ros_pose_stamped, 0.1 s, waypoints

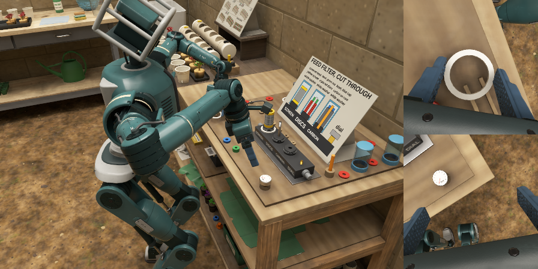R 405 -266 238, 34 0 -94, 1 -100 0, 110. L 294 290 49, -19 -33 -92, -96 27 10, 60. Base. Camera 306 -1074 834, -5 83 -55, 100 3 -4
right_pose: {position: {x: 0.4049, y: -0.2665, z: 0.2385}, orientation: {x: 0.985, y: 0.004, z: 0.173, w: 0.000}}
right_gripper: {position: 0.1100}
left_pose: {position: {x: 0.2939, y: 0.2899, z: 0.0492}, orientation: {x: 0.600, y: -0.776, z: 0.075, w: 0.179}}
left_gripper: {position: 0.0598}
base: {forward: 0.0000, left: 0.0000, turn_left: 0.000}

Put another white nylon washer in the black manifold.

right_pose: {position: {x: 0.4056, y: -0.2663, z: 0.2380}, orientation: {x: 0.984, y: 0.002, z: 0.180, w: -0.001}}
left_pose: {position: {x: 0.3207, y: 0.2645, z: 0.0786}, orientation: {x: 0.680, y: -0.708, z: 0.103, w: 0.162}}
left_gripper: {position: 0.0541}
